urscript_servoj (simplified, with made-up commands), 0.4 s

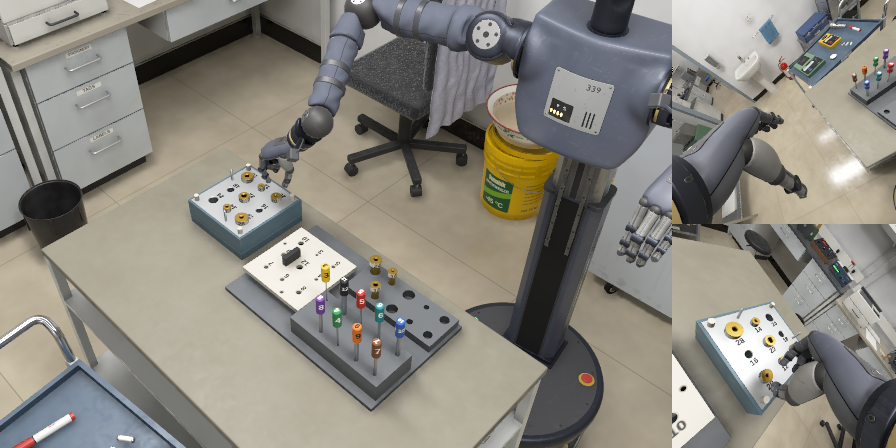R joints 32 87 -62 103 39 -69 108, 404 -589 987, 0 -2 -100, 29 -96 2, 16, tips 15 25 124, 16 69 126, 6 43 74, -10 40 66, -22 39 60. L joints 109 68 -75 121 88 -88 44, 458 255 1341, 0 0 -100, -98 19 0, 96, tips 15 12 123, 21 -106 124, 4 -106 125, -13 -107 122, -28 -104 102. Torso joints 851. Base. Camera 1413 362 2143, -58 -44 -69, -60 80 0
right: servoj([0.5650, 1.5250, -1.0801, 1.8042, 0.6811, -1.2093, 1.8934])
right: rq_move(211)
right: set_thumb([0.015, 0.025, 0.124])
right: set_index([0.016, 0.069, 0.126])
right: set_middle([0.006, 0.043, 0.074])
right: set_ring([-0.010, 0.040, 0.066])
right: set_little([-0.022, 0.039, 0.060])
left: servoj([1.9077, 1.1877, -1.3009, 2.1196, 1.5439, -1.5278, 0.7606])
left: rq_move(0)
left: set_thumb([0.015, 0.012, 0.123])
left: set_index([0.021, -0.106, 0.124])
left: set_middle([0.004, -0.106, 0.125])
left: set_ring([-0.013, -0.107, 0.122])
left: set_little([-0.028, -0.104, 0.102])
set_torso([0.851])
set_base([0.000, 0.000, 0.0000])

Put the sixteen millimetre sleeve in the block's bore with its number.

right: servoj([0.5377, 1.5139, -1.0877, 1.9928, 0.5568, -1.1792, 1.8315])
right: rq_move(210)
right: set_thumb([0.015, 0.024, 0.125])
right: set_index([0.015, 0.069, 0.126])
right: set_little([-0.021, 0.039, 0.060])
left: servoj([1.9075, 1.1888, -1.3008, 2.1196, 1.5441, -1.5271, 0.7598])
set_base([0.000, 0.000, 0.0003])
